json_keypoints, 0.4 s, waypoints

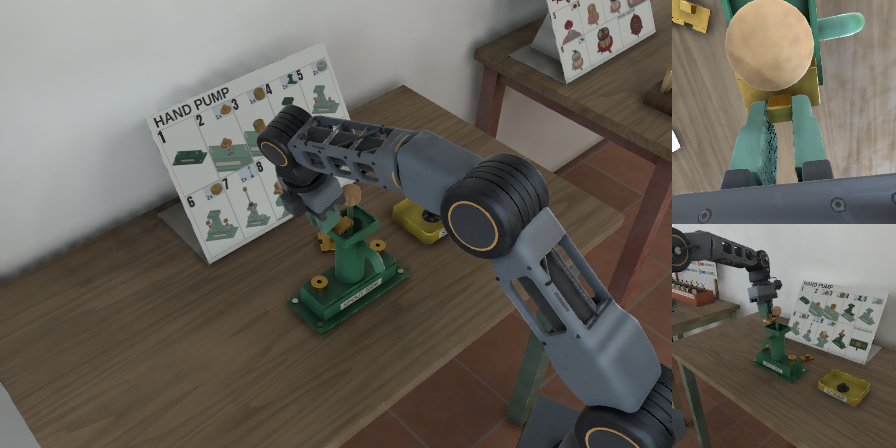R 582 -170 213, -17 -23 -96, -93 36 8, 15. Camera 161 577 1009, 34 -64 -69, -88 -47 0
{"arm": {"points": [602.1, -142.6, 328.0, 598.1, -176.6, 211.6, 565.4, -163.9, 214.3]}}

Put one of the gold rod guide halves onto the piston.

{"arm": {"points": [597.2, -152.3, 323.3, 585.7, -183.5, 207.6, 566.9, -176.2, 209.3]}}
